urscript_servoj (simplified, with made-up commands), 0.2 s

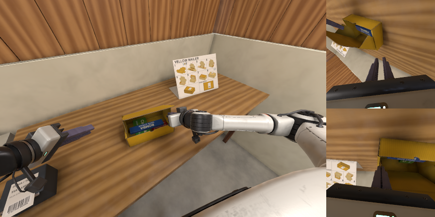R joints 51 56 -72 129 -164 72 77, 523 -202 125, 78 5 -62, -3 100 4, 2. L joints 125 64 -146 132 -160 25 134, 499 174 187, 69 -45 -57, -6 75 -66, 16. Torso joints 377. Base. Head -19 43. Camera 147 -27 551, 69 -24 -68, -33 -94 0
right: servoj([0.8942, 0.9859, -1.2630, 2.2586, -2.8705, 1.2564, 1.3384])
right: rq_move(251)
left: servoj([2.1873, 1.1166, -2.5451, 2.3021, -2.7858, 0.4425, 2.3356])
left: rq_move(223)
set_torso([0.377])
set_base([0.000, 0.000, 0.0000])
set_head([-0.3354, 0.7465])

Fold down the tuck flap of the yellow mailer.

right: servoj([0.9022, 0.9844, -1.2618, 2.2463, -2.8326, 1.2545, 1.3245])
right: rq_move(255)
left: servoj([2.0909, 1.2124, -2.4933, 2.1715, -2.6582, 0.1051, 2.2823])
left: rq_move(164)
